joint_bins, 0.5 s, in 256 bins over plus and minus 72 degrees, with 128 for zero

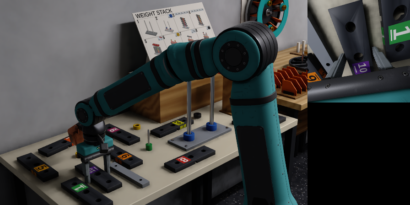R joints -17 6 115 0 58 14, 635 174 14, 0 0 -100, -4 100 0, 65. Camera -451 761 719, 74 -57 -35, -61 -79 -3

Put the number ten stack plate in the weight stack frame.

128 126 126 127 131 130 106
